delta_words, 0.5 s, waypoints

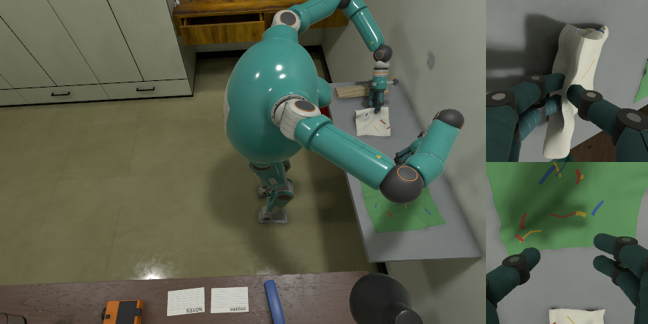R 561 869 516, -1 100 0, -100 -1 -2, 50, tips 0 -34 146, 12 33 147, -12 33 147. L 553 950 852, 2 82 -57, 3 -57 -82, 0, tips 0 8 145, 12 -9 146, -12 -9 146. Base. Camera 1840, -4 85 53, 100 5 0

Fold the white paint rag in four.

R right 0 close 1t500501500i500500500m500499500 L down 11 away 17 tipnear 5t500479488i500516493m500516493
